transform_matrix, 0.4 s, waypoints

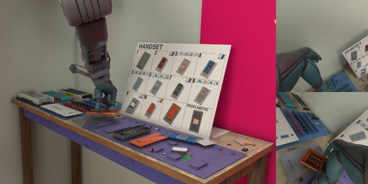R 262 -181 34, -5 0 -100, 89 45 -4, 30, tips 16 17 107, 16 77 108, 6 45 63, -10 43 56. L 340 -21 445, 0 0 -100, -100 0 0, 96, tips 15 12 123, 21 -106 124, 4 -106 125, -13 -107 122. Base. Camera -343 -997 296, 68 71 -18, 73 -69 2
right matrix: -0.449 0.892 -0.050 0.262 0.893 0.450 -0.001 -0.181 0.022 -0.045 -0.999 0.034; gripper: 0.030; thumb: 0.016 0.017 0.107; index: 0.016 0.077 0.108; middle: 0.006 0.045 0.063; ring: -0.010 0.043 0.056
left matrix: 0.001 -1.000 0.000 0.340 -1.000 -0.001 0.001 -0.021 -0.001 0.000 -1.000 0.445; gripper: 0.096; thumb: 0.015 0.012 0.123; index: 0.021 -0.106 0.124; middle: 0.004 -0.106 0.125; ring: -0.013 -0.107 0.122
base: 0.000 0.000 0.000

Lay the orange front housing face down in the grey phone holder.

right matrix: -0.827 0.557 -0.078 0.259 0.558 0.830 0.010 -0.158 0.070 -0.036 -0.997 0.031; gripper: 0.014; thumb: 0.016 0.021 0.106; index: 0.017 0.072 0.106
left matrix: 0.000 -1.000 0.000 0.340 -1.000 0.000 0.001 -0.021 -0.001 0.000 -1.000 0.445
